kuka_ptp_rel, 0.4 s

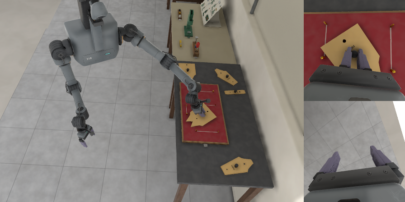R joints 0 -5 2 103 28 -97 107, 446 -241 733, 12 15 -98, 68 -74 -3, 94. L joints 55 38 -35 48 -58 -68 -70, 648 559 858, 19 51 -84, 81 -56 -16, 21. Torso joints 386. Base. Camera 1439 -314 2315, -55 31 -77, 43 90 5

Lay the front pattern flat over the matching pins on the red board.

R: PTP_REL {A1 -0.16, A2 -0.07, A3 -0.14, A4 0.08, A5 0.04, A6 0.06, A7 0.08}
L: PTP_REL {A1 -1.92, A2 3.92, A3 4.34, A4 6.55, A5 -7.89, A6 0.51, A7 2.59}
L: GRIP(0.0)
